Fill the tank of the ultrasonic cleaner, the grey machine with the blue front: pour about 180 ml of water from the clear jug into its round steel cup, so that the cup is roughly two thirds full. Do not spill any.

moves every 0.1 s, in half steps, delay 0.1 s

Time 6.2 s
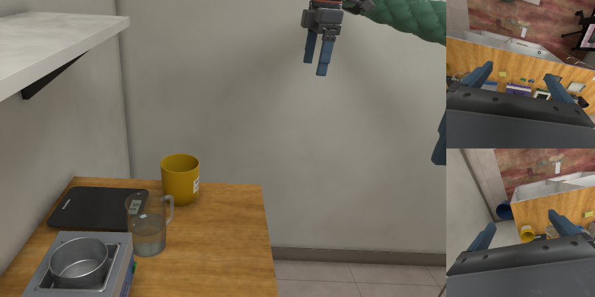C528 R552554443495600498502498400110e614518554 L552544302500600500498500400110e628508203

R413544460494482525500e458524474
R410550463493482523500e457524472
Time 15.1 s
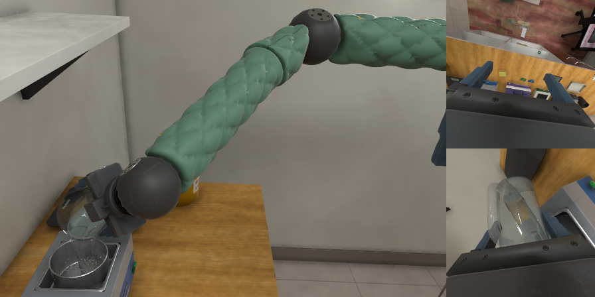C528 R441607376439559552546581463085e553534442 L552544302500600500498500400110e628507203

R504494501506500499500
R504494501506500499500
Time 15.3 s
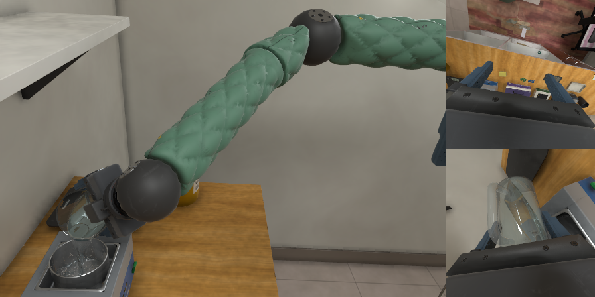C528 R441607376439558554546582465085e553534441 L552544302500600500498500400110e628507203

R504494501506500501500
R504496499506500501500
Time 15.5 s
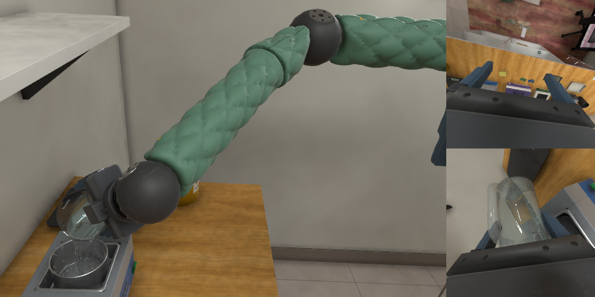C528 R441607376439557555547582466085e553534440 L552544302500600500498500400110e628507203

R502496500506500501500
R502494502506500499500
